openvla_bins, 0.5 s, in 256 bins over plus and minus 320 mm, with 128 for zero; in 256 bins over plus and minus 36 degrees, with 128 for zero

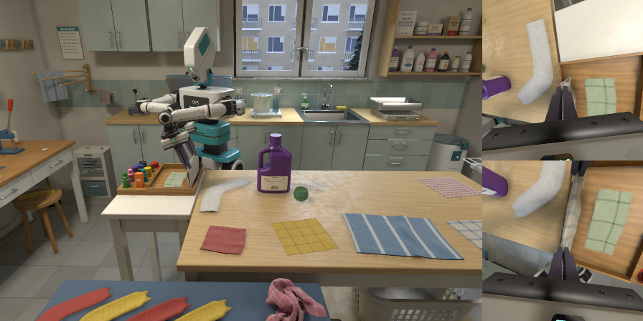R -257 -37 1600, 34 87 35, -94 32 12, 4. L -261 29 1434, 34 88 33, -94 32 12, 4. Base. Camera 681, 0 -93 -37

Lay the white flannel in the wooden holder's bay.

122 136 131 128 128 128 3 122 136 131 128 128 128 6 128 128 128
